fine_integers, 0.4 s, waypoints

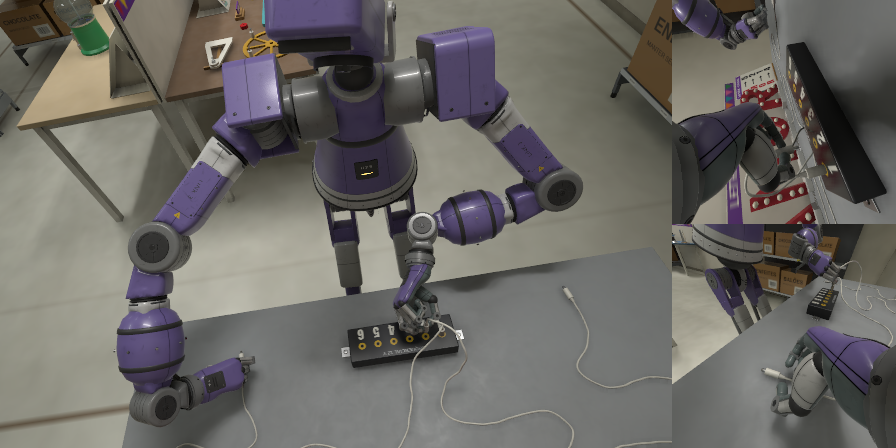R 354 -378 28, -45 -9 -89, -19 98 0, 16, tips 17 25 107, 17 69 108, 6 44 74, -10 40 66. L 363 70 84, 83 35 -44, -41 91 -5, 2, tips 19 -34 107, 19 -56 108, 6 -45 63, -10 -43 55. Base. Camera 736 -30 941, -64 -6 -77, 9 98 -15
35447,-37774,2757,2472,-26572,643,1609,1693,2513,10659,1704,6865,10751,642,4378,7388,-1017,4028,6593,36317,7001,8405,-4598,19795,2131,163,1857,-3406,10652,1858,-5596,10793,636,-4542,6252,-999,-4312,5547,0,0,0

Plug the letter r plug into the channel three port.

35462,-37790,2743,2475,-26566,632,1596,1690,2508,10658,1661,6791,10740,643,4361,7379,-1017,4032,6520,36321,7064,6156,-4614,19542,2046,0,1909,-3870,10442,1958,-5096,10593,636,-4442,6352,-998,-4311,5636,1,-1,0
